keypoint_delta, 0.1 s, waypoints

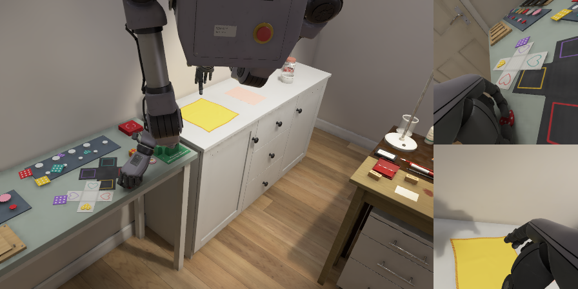R -13 677 1491, 0 100 0, -14 0 99, 96, tips 15 -12 123, 26 105 124, 5 106 125, -16 106 122, -40 102 103. L -236 871 987, -2 100 -3, 53 4 85, 3, tips 16 -33 107, 22 -58 109, 5 -44 74, -11 -40 65, -27 -38 59. Base. Camera 872, 5 55 83, 100 -10 0

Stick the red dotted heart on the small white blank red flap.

R500500500 L496506493510498518505501510t500500500i500497501m500500501r500500501l500500501 B500500500
